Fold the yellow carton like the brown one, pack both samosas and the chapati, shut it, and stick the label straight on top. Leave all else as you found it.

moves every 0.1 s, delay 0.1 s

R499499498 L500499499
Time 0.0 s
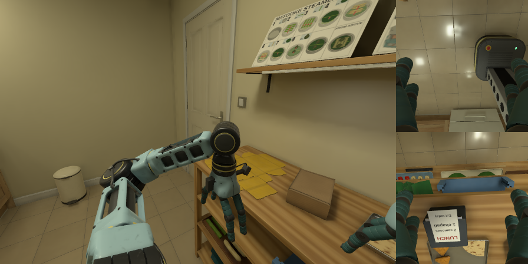C518 R584574290500600500452500588112t519434631i519566631m481566631r481434631e579531214 L516585334500600500547500412112t519566631i519434631m481434631r481566631e449564341 E562518

E491505
E469519
E437538
R500500499 E404557
E378573
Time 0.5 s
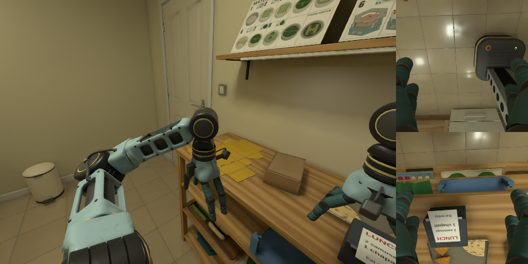C526 R567570307500600500434500575112t519434631i519566631m481566631r481434631e579528232 L492582335500600500566500425112t519566631i519434631m481434631r481566631e424560327 E549525

E363582
E360584
L500499498 E370577
E393564
E426544
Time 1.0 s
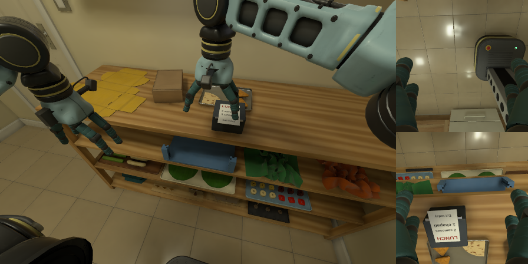C550 R497560335500600500401500513112t519434631i519566631m481566631r481434631e555518286 L422572306500600500599500486112t519566631i519434631m481434631r481566631e376551256 E508550

hold
hold
hold
hold
hold
hold
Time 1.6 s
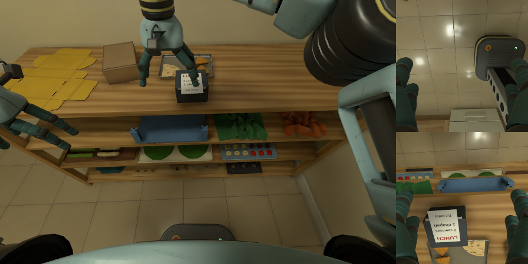C555 R482559335500600500400500499112t519434631i519566631m481566631r481434631e547516294 L412570296500600500600500500112t519566631i519434631m481434631r481566631e374549240 E500554

hold
B500501500
B501504500
B502510500
B504515501
B505521501
B506526501
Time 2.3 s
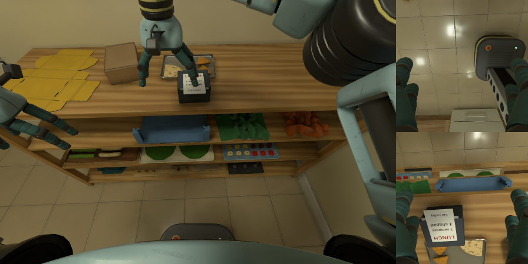C555 R482559335500600500400500499112t519434631i519566631m481566631r481434631e544517295 L412570296500600500600500500112t519566631i519434631m481434631r481566631e372549240 E500554

L500500499 B506530501
B508535501
B509539501
B510543501
B510547502
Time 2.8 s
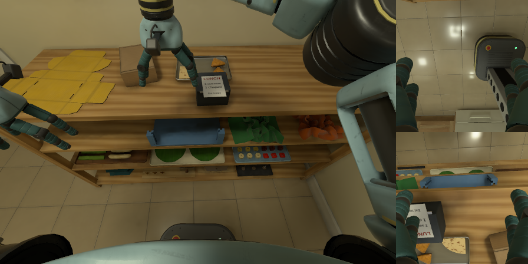C555 R482559335500600500400500499112t519434631i519566631m481566631r481434631e546517294 L412570296500600500600500500112t519566631i519434631m481434631r481566631e373549240 E500554

B511551502
B512554502
B512556502
B513558502
B514560502
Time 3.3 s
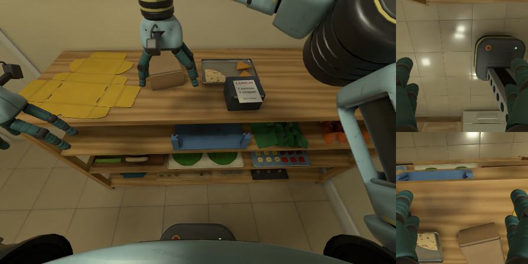C555 R482559335500600500400500499112t519434631i519566631m481566631r481434631e546516294 L412570296500600500600500500112t519566631i519434631m481434631r481566631e374549240 E500554

B514562502
B513563502
B514563502
B514562502
B514562502
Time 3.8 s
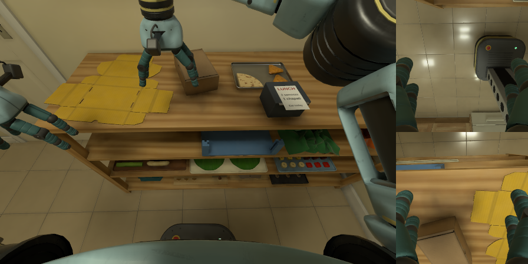C555 R482559335500600500400500499112t519434631i519566631m481566631r481434631e543516295 L412570296500600500600500500112t519566631i519434631m481434631r481566631e371549241 E500554

B514561502
B513559502
B513557502
B512556502
B512553502
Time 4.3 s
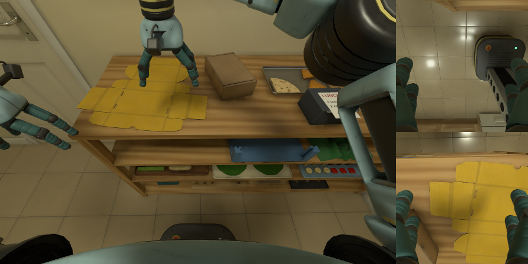C555 R483559335500600500400500499112t519434631i519566631m481566631r481434631e547516294 L412570296500600500600500500112t519566631i519434631m481434631r481566631e374549240 E500554

B511549501
B510546501
B509542501
B508538502
B507533502
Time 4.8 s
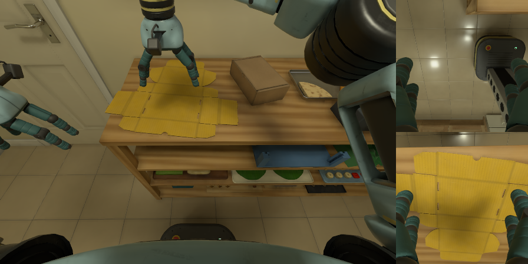C555 R483559334500600500400500499112t519434631i519566631m481566631r481434631e545516295 L413570296500600500600500500112t519566631i519434631m481434631r481566631e372549240 E500554

B507529501
B506524500
B504518500
B503513501
B502508501
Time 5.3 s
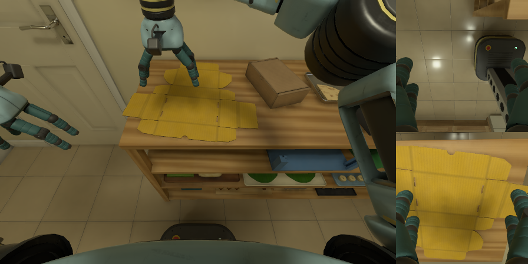C555 R483559334500600500400500500112t519434631i519566631m481566631r481434631e547516294 L413570296500600499600500500112t519566631i519434631m481434631r481566631e374549240 E500554

R502499498
hold
hold
hold
hold
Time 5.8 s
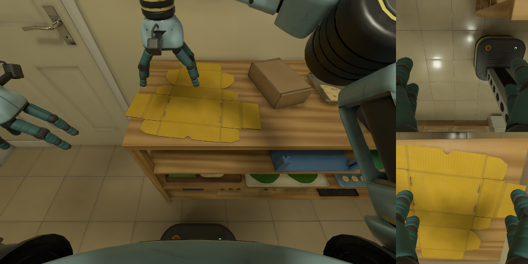C555 R483559335500600500400500499112t519434631i519566631m481566631r481434631e546516294 L412570296500600500600500500112t519566631i519434631m481434631r481566631e374549240 E500554

hold
hold
Re500499501 Le500499500
R502500499
Re501495502 L501500499e500497498
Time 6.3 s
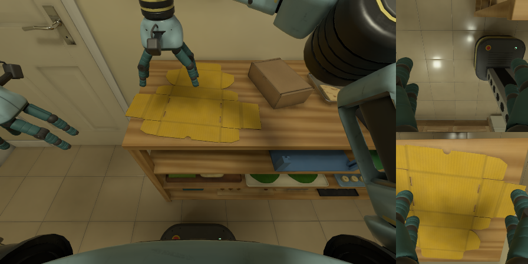C555 R482559335500600500400500499112t519434631i519566631m481566631r481434631e547516294 L412571296500600500600500500112t519566631i519434631m481434631r481566631e374549240 E500554

Re502493503 Le500496497
Re502490503 Le500495497
Re503490504 Le500495497
Re503489504 Le501494496
Re503487504 Le501492495
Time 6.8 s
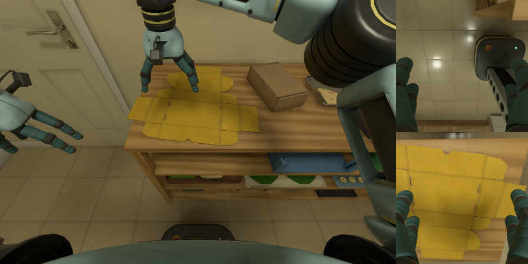C555 R482565334500600500400500499112t519434631i519566631m481566631r481434631e548518296 L412576296500600500600500500112t519566631i519434631m481434631r481566631e374553238 E500554

Re502486504 Le501492495
Re502486505 Le501491494
Re502485505 Le502490494
Re502484505 Le502488493
Re502484505 Le502487493
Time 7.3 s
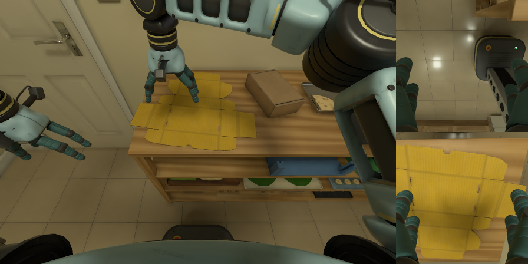C555 R482575335500600500400500499112t519434631i519566631m481566631r481434631e550521298 L412586296500600499600500500112t519566631i519434631m481434631r481566631e375559236 E500554

Re501484505 Le502486492
Re501484504 Le502485492
R501500499e500485504 Le502484493
Re500486504 Le502484493
Re499486504 Le502483493
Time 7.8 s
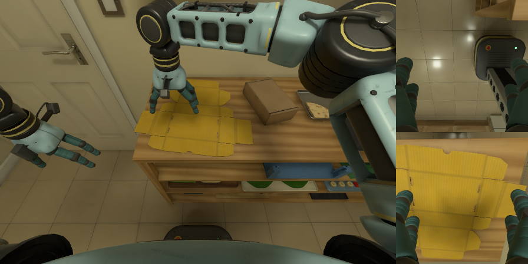C555 R483586335500600500400500500112t519434631i519566631m481566631r481434631e551525299 L412598296500600499600500500112t519566631i519434631m481434631r481566631e376564233 E500554

Re499486504 Le502482493
Re499486503 Le502480494
Re499486503 Le502480494
Re498486503 Le502479495
Re498486503 Le501477495
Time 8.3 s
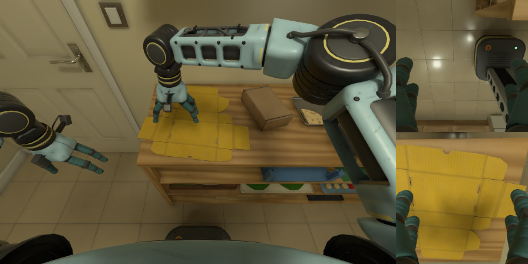C555 R482597334500600500400500500112t519434631i519566631m481566631r481434631e550530301 L412609296500600499600500500112t519566631i519434631m481434631r481566631e377567230 E500554

Re497486502 Le501476496
Re497487502 Le501477497
R501498499e497489502 Le501480498
Re498491501 L501498499e500483499
Re498493501 Le500487499
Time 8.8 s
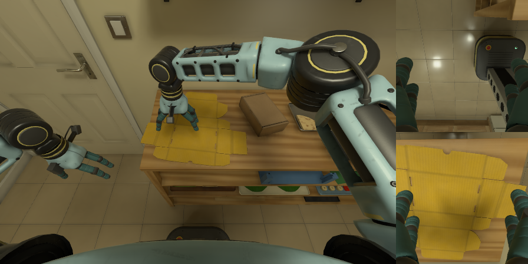C555 R482608334500600500400500499112t519434631i519566631m481566631r481434631e550535302 L412619296500600499600500500112t519566631i519434631m481434631r481566631e377568228 E500554

hold
Re498496501 Le500492500
hold
hold
hold
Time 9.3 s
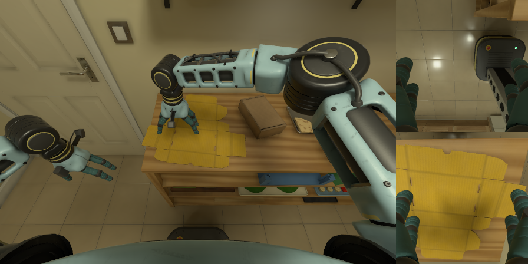C555 R482612334500600500400500500112t519434631i519566631m481566631r481434631e549537302 L412623296500600500600500500112t519566631i519434631m481434631r481566631e377569228 E500554

hold
Lt500501500i500499500m500499500r500501500
Lt500508496i500492496m500492496r500508496
Lt500518490i500482490m500482490r500518490
Lt500524485i500476485m500476485r500524485
Lt500520486i500479485m500479485r500521485
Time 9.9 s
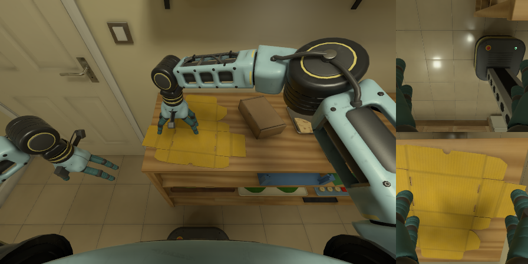C555 R482611334500600500400500500112t519434631i519566631m481566631r481434631e549537302 L412623296500600500600500500112t519583622i519419623m481419623r481581623e377569228 E500554

hold
hold
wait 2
Rt500499499i500502499m500502499r500498499
Rt500492496i500509496m500509496r500491496
Rt500482490i500518490m500518490r500482490
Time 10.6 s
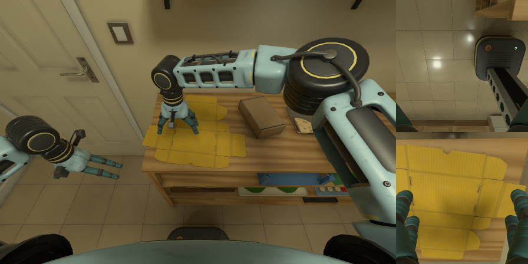C555 R482611334500600500400500500112t519433631i519567631m481567631r481433631e549537302 L412623296500600500600500500112t519594613i519406613m481406613r481594613e377569228 E500554

Rt500476485i500524485m500524485r500476485
Rt500480486i500521485m500521485r500479485
hold
hold
hold
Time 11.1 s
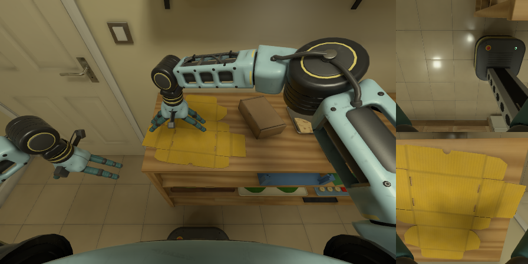C555 R482611334500600500400500500112t519406613i519594613m481594613r481406613e549537302 L412623296500600500600500500112t519594613i519406613m481406613r481594613e377569228 E500554

hold
R507501501501505501500t500505504i500495504m500495504r500505504 L506500502501500499500t500494504i500506504m500506504r500494504
R513502504502509502500t500512508i500488508m500488508r500512508 L511502506502501497500t500488508i500512508m500512508r500488508
R517503506502512502500t500501501i500497503m500497503r500503503 L515503508503501496500t500498501i500504503m500504503r500496503
R518504507502513502500t500508505i500486509m500486509r500514509 L516503510503501496500t500491506i500515510m500515510r500485510
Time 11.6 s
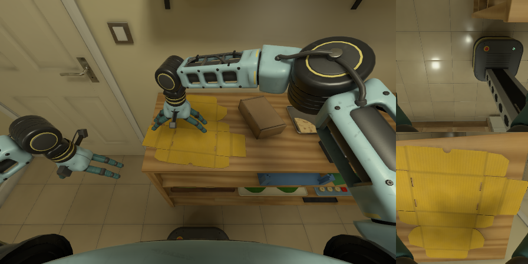C555 R485612336499600501400499508112t519413619i519587619m481587619r481413619e553537302 L415624298503600501600497499112t519586619i519414619m481414619r481586619e377567230 E500554

R518504507502514502500t500509506i500491505m500491505r500509505 L516503509503500496500t500490506i500510506m500510506r500490506
R517504506503514502500t500511506 L515503509503500496500t500496503i500506504m500506504r500494504
R517503506503514502500t500509505i500493504m500493504r500507504 L515503509503501496500t500484507i500523508m500523508r500477508e496482515
R518503506503514502500t500512507i500486508m500486508r500514508 L515503510503501496500t500487508i500513507m500513507r500487507e496480516
R518504506502513502500t500512506i500487507m500487507r500513507 L515503509503501496500t500487507i500510505m500510505r500490505e498487514
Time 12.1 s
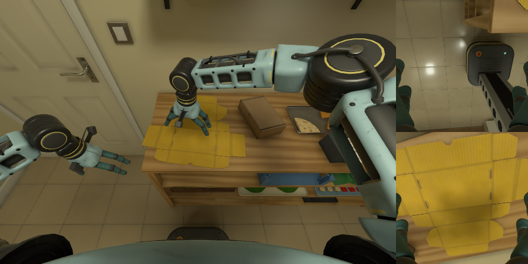C555 R492614339496600506404495528112t519427627i519574627m481574627r481426627e560536303 L422626302508600505600492498112t519570628i519434630m481434630r481566630e375561236 E500554

R518504507502513502500t500512504i500487504m500487504r500513504 L515503509504500496500t500501500i500511503m500511503r500490503e502504509
R517504507502513502500t500511502i500488502m500488502r500512502 L516503509504500496500t500491502i500528503m500528503r500473503e504518505
R517503507503514502500t500512501i500487501m500487501r500513501 L516503509503501495500t500490501i500509500m500509500r500491500
R517504506503514502500t500504501i500494502m500494502r500506502 L516503510503501495500t500487501i500499498m500499498r500501498
R518504507503514502500t500512502i500481503m500481503r500519503e511496498 L516504511503501496500t500489500i500497498m500497498r500500498
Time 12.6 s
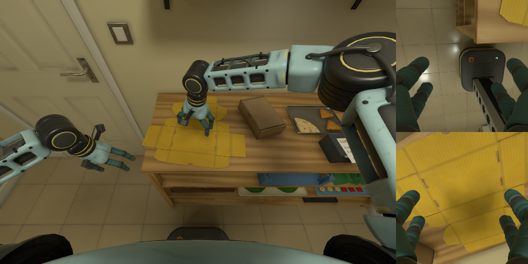C555 R499616343495599510412491547095t519444632i519556632m481556632r481444632e565535302 L428627307515599509599486497091t519557632i519449632m481449632r481551633e376567239 E500554

R518504507502514503500t500509499i500492499m500492499r500508499 L517504511504501496500t500489500r500500499
R518504507502513502500t500509499i500494498m500494498r500506498 L517504512504501496500t500489499i500508499m500508499r500492499
R517504506502513502500t500508499i500496498m500496498r500504498 L517504514504501495500t500490499i500510499m500510499r500490499
R518504506503514502500t500511500i500491499m500491499r500509499 L517504516504501495500t500492500i500511500m500511500r500490500
R518504507503515502500t500511500i500489500m500489500r500511500 L518504520505501494500t500494500i500512500m500512500r500489500
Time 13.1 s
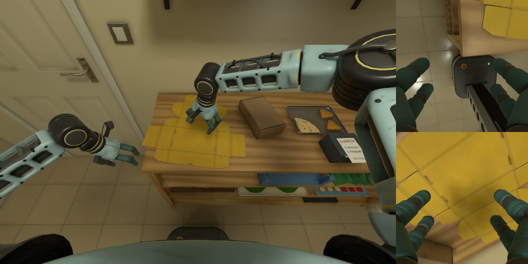C555 R507618347494599515425486565064t519461631i519541631m481541631r481459631e570534301 L435630314522597514598479494065t519540631i519459631m481459631r481541631e380577242 E500554

R520505508503515503500t500511500i500488500m500488500r500512500 L519504525505501493500t500489500i500510500m500510500r500490500
R522506509503516503500i500488500m500488500r500512500 L521505535506501491500t500495500i500505500m500505500r500490500
R524507511503517503500t500509500i500488500m500488500r500512500e512499497 L523505545507501490500t500495500i500505500m500505500r500495500
R528509512504519503500t500506500i500489500m500489500r500511500e512499497 L522505555509502489500t500497500i500505500m500505500r500496500
R532512514504521503500t500506500i500494500m500494500r500506500 L520504561509502489500t500488498i500518496m500518496r500484496
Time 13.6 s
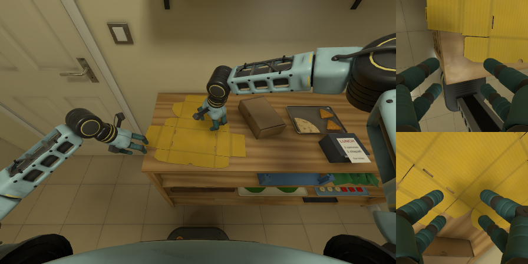C555 R516621351494598521442480579036t519473631i519526631m481526631r481474631e576534300 L443632330534592521594467490048t519532631i519467631m481467631r481532631e389589251 E500554

R535514515504523503500t500506500i500494500m500494500r500506500e518511497 L519504564510502488500t500496500i500507499m500507499r500492499
R538516517504524504500t500504499i500495499m500495499r500505499e520516497 L518503565510502488500t500502500i500498500m500498500r500502500
R541518518504524504500t500511496i500482494m500482494r500518494e520519497 L518503565510501488500t500505501
R542520518505523504500t500505499i500493498m500493498r500507498e521523496 L518503565510501489500i500495501m500495501
R543520519505523503500t500499501i500503501m500503501r500497501 L517504565510501489500
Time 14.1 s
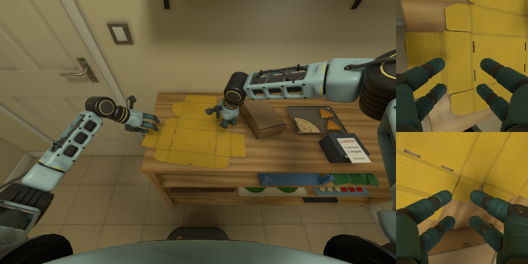C555 R531628359497596528474473593012t519484629i519512628m481512628r481488628e584540299 L451634358550581531586453482043t519530631i519471631m481471631r481529631e403595267 E500554

R543521519505524503500t500496502 L516507562509501489500
R542522519504524503500 L513515547507501491500
R540524518504522503500 L509523530505500495500
R530529512503517502500e504527498 L504520514e517497512
R518532507503510501500e499528500 L501511504502499499500e509498506
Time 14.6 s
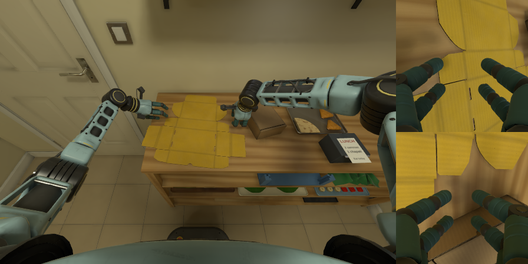C555 R549640367503594533508467594023t519480631i519520631m481520631r481480631e589548297 L457640377560571536580445476044t519530631i519470631m481470631r481530631e417593280 E500554

R508525501
hold
hold
R500500499
hold
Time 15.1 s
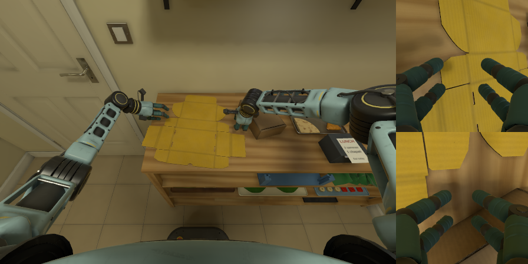C555 R551646368504594534510466593023t519480631i519520631m481520631r481480631e588554297 L457641377560571537580445476044t519530631i519470631m481470631r481530631e418594280 E500554

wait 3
R500498498 L499498498
hold
hold
R500499498
hold
hold
R500501498 L500501498
R499503498500501501500 L500503498
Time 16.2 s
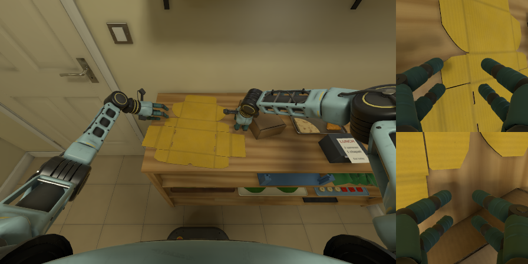C555 R550645368504594534510466593023t519480631i519520631m481520631r481480631e588554297 L456641377560571537580445476044t519530631i519470631m481470631r481530631e418594280 E500554

R499505497 L500505498
R499506497 L500505498
R499506497 L499506497
R499506497 L499506497
R499506497 L499506498
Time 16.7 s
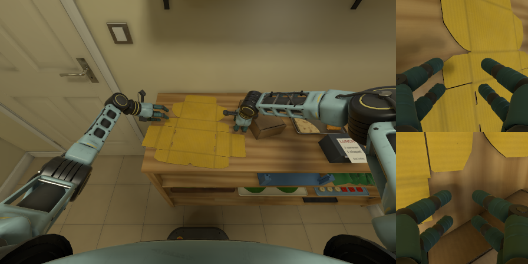C555 R550648367504594534511466593023t519480631i519520631m481520631r481480631e588555297 L456644377560571537580445476044t519530631i519470631m481470631r481530631e418594280 E500554

R499506497 L499506498
R499506497 L499506498
R499506498 L499506498
R499506499 L500506498
R500506499 L500506499
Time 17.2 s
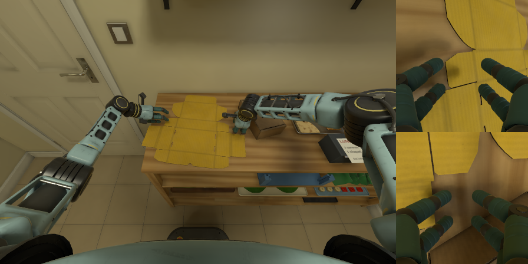C555 R550651367504594534511466593023t519480631i519520631m481520631r481480631e587557297 L456647377560571537580445476044t519530631i519470631m481470631r481530631e419595280 E500554

R500506499 L500506499
R500506499 L500506499
R500507498 L500506498
R500507498 L501506498
R500507498 L500506498
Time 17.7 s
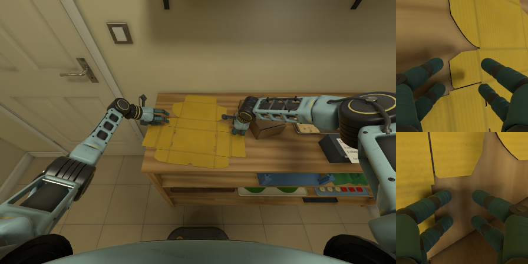C555 R549654367504594534511466593023t519481631i519520631m481520631r481481631e586559297 L456649377560571537580445476044t519530631i519470631m481471631r481530631e420595281 E500554

R500499499 L500498499
Rr500497501 Lm500496501
Rt500497501 L501497500m500495501
Rt500497501r500497501 Lm500496501
Lm500496501
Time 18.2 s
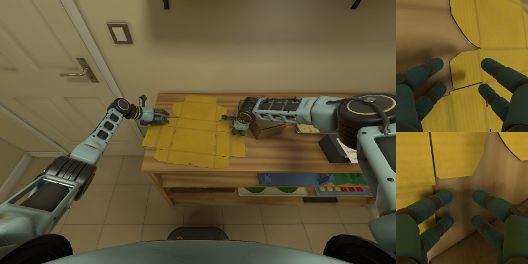C555 R549654367504594534511466593023t519481631i519520631m481520631r481481631e586559297 L456649377560571537580445476044t519530631i519470631m481471631r481530631e420595281 E500554

hold
R499500497r500498501 L501500496
R495500493 L504500492500501501500
R492500487 L506500483500500501500
R492500479500499499500 L505500471500499500500
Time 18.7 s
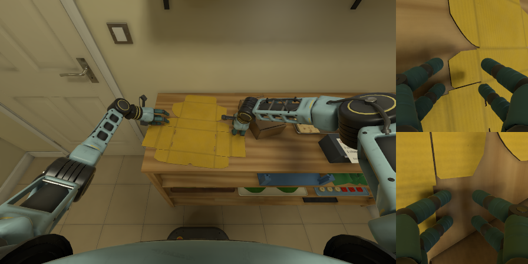C555 R548653366504594534511466593023t519480631i519520631m481520631r481480631e586558297 L456649375559571537580446476044t519530631i519470631m481470631r481530631e419596278 E500554

R494500473500498499500r500497500 L502500461500497499500m500497500
R496500470500496500500 L500500457500497499500
R498500470500496500500 L499500457500497499500
R499500472500496500500t500498500e516503491 L499501460500497499500
R499501474500497500500 L499501462500497499500
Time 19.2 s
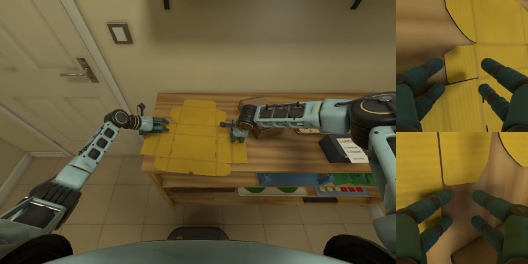C555 R547653355503594534507466594024t519480631i519520631m481520631r481479631e593557295 L457649360558571540581446479044t519530631i519470631m481469631r481530631e409603262 E500554

R499501476500497500500 L500500465500497500500
R499500477500497500500r500499501 L500500467500497500500
R499500478500497500500r500499501 L499500469
R499500480499497500500 L499500471499498499500
R498501482 L499501473499498499500
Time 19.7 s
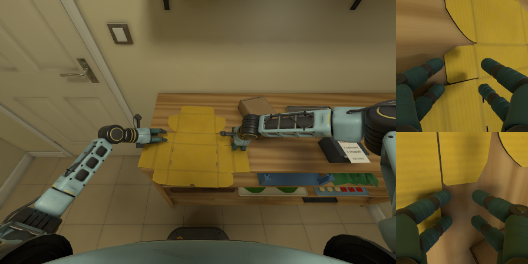C555 R546654346501594535503465594024t519479631i519520631m481520631r481480631e598557292 L456649347556571543582446483044t519530631i519470631m481469631r481530631e403604249 E500554

R499500483500498500500r500499500 L500501476499498499500m500498500
R499500484500498500500 L500501478500498500500e490497483
R499500487t500500501 L500501482
L500500488m500498501
R499495496t500499500i500501500m500501500e501495500 L499497496
